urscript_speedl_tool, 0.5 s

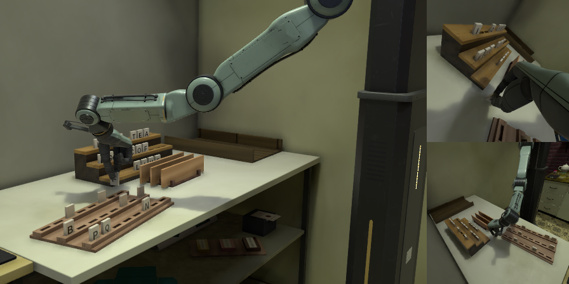R -315 414 1488, 2 100 4, 43 -5 90, 0, tips 19 44 148, 22 67 150, 8 52 86, -13 48 76. Base. Camera 477, 0 20 98, 100 -1 0

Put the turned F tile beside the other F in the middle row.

speedl(in_tool([0.033, 0.157, -0.080, -0.01, 0.03, -0.60]), a=5)
rq_move(254)
set_thumb([0.000, 0.000, 0.000])
set_index([0.000, 0.000, 0.000])
set_middle([0.000, 0.000, -0.011])
set_ring([-0.001, 0.002, -0.009])
set_base([0.000, 0.000, 0.000])
